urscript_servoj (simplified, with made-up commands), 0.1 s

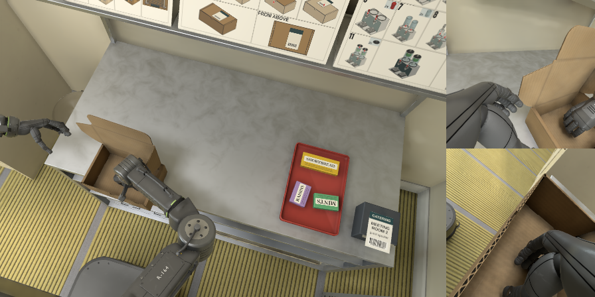R joints 68 26 -91 91 75 -61 -16, 467 -24 741, -4 -30 -95, 14 94 -30, 33, tips 13 16 105, 17 60 105, 3 63 105, -11 64 102, -23 65 92. L joints 70 68 -83 98 122 -40 17, 508 204 888, -28 -71 -64, -96 23 17, 66, tips 13 0 105, 18 -78 105, 3 -79 105, -11 -79 102, -23 -79 90. Torso joints 650. Base. Camera 248 -393 1829, 38 9 -92, 28 -96 2
right: servoj([1.1834, 0.4490, -1.5930, 1.5827, 1.3056, -1.0610, -0.2847])
right: rq_move(152)
right: set_thumb([0.013, 0.016, 0.105])
right: set_index([0.017, 0.060, 0.105])
right: set_middle([0.003, 0.063, 0.105])
right: set_ring([-0.011, 0.064, 0.102])
right: set_little([-0.023, 0.065, 0.092])
left: servoj([1.2211, 1.1783, -1.4462, 1.7176, 2.1242, -0.7021, 0.2919])
left: rq_move(46)
left: set_thumb([0.013, 0.000, 0.105])
left: set_index([0.018, -0.078, 0.105])
left: set_middle([0.003, -0.079, 0.105])
left: set_ring([-0.011, -0.079, 0.102])
left: set_little([-0.023, -0.079, 0.090])
set_torso([0.650])
set_base([0.000, 0.000, 0.0000])

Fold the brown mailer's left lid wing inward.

right: servoj([1.1731, 0.4410, -1.6046, 1.5633, 1.2988, -1.0595, -0.2886])
right: rq_move(108)
right: set_index([0.018, 0.078, 0.105])
right: set_middle([0.003, 0.071, 0.107])
left: servoj([1.2426, 0.9545, -1.4363, 1.3829, 2.1865, -0.7866, 0.1790])
left: rq_move(47)
left: set_little([-0.023, -0.080, 0.090])
set_base([0.000, 0.000, 0.0001])
